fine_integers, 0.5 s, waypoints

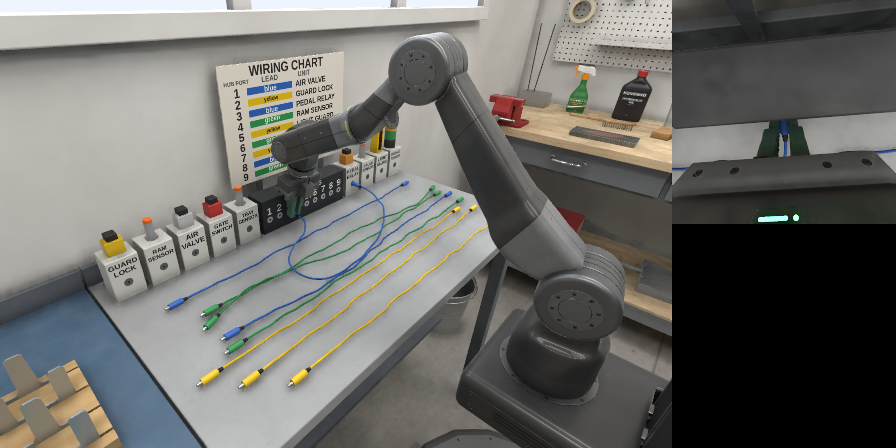R 733 35 48, 25 1 -97, 0 -100 -1, 11. Base. Camera 16 627 556, 59 -63 -51, -72 -69 1
73273,3490,4752,-31102,37,-3941,1149,0,0,0

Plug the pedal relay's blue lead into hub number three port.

72866,3455,5851,-31125,32,-4104,2149,-5,2,2
